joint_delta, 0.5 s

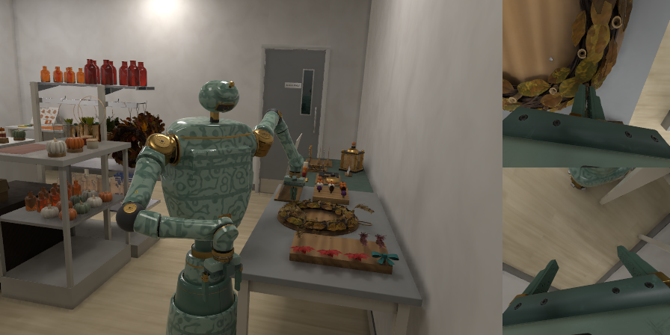R joints 54 40 -71 100 91 -104 89, 433 -194 29, 0 0 -100, 0 100 0, 110. L joints 63 136 -130 99 129 -34 65, -93 624 77, 0 0 -100, -86 -51 0, 6. Torso joints 374. Base. Camera 1324 -789 683, -77 60 -22, 61 79 4

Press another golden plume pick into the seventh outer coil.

L500499501499501498500520 B500500500
